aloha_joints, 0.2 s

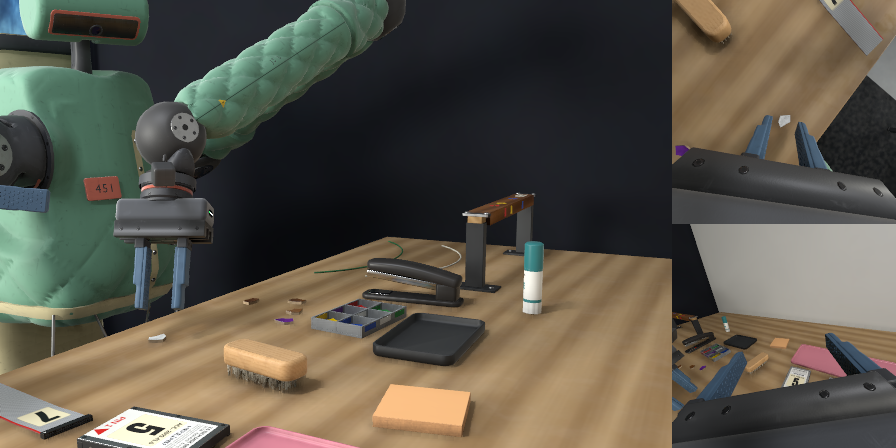R joints 9 42 35 123 -93 65 -29, 644 -537 201, 84 53 -9, 54 -83 17, 110. L joints 120 2 -111 112 94 -47 50, 562 -297 49, 19 -32 -93, -87 -50 0, 33. Torso joints 457. Camera 1185 -866 258, -54 83 -14, 84 54 -1
[2.087, 0.032, -1.936, 1.947, 1.639, -0.822, 0.868, 0.30, 0.153, 0.733, 0.605, 2.155, -1.619, 1.142, -0.503, 1.00, 0.457]

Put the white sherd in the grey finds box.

[2.076, 0.020, -1.936, 1.940, 1.634, -0.818, 0.858, 0.30, 0.151, 0.732, 0.606, 2.156, -1.619, 1.142, -0.504, 1.00, 0.458]
